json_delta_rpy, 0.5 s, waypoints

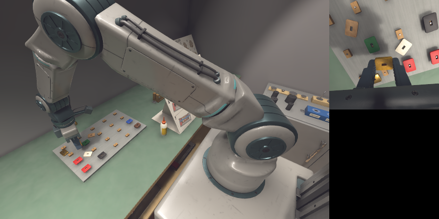R 608 198 60, 1 0 -100, -97 24 -1, 30. Base. Camera 82 300 562, 46 -63 -62, -80 -60 1

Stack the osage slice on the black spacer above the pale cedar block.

{"arm": {"position": {"x": 0.7, "y": -106.7, "z": 64.3}, "rotation": {"roll": -0.1, "pitch": 0.0, "yaw": -14.1}, "grip": 0.18}}
